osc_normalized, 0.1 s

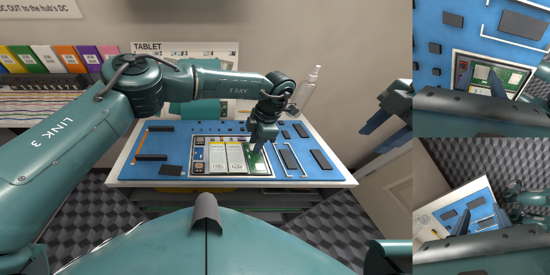R 336 -401 152, 1 -1 -100, -98 21 -1, 51. L 423 -167 29, 0 0 -100, -100 0 0, 36. Base. Head 0 46. Camera 110 0 388, 70 0 -72, 0 -100 0

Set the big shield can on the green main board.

[0.000, 0.000, 0.000, 0.000, 0.000, 0.000, 0.07, -0.004, -0.003, 0.018, 0.000, 0.000, 0.000, 0.34, 0.000, 0.000, 0.000, 0.000, 0.000]
